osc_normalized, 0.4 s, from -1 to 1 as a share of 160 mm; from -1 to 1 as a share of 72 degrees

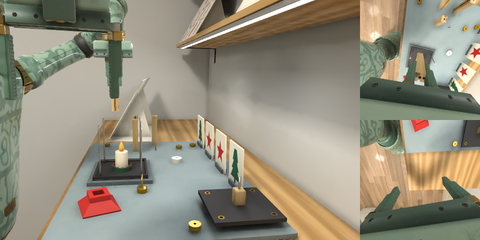R 362 -301 292, -1 1 -100, 98 18 -1, 110. L 390 213 274, 1 1 -100, 100 0 1, 19. Base. Camera 447 -678 322, 16 97 -18, 99 -16 2

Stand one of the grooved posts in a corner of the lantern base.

[0.000, 0.000, 0.000, 0.000, 0.000, 0.000, -1.00, -0.173, -0.144, -0.051, 0.000, 0.000, 0.000, 1.00, 0.000, 0.000, 0.000]
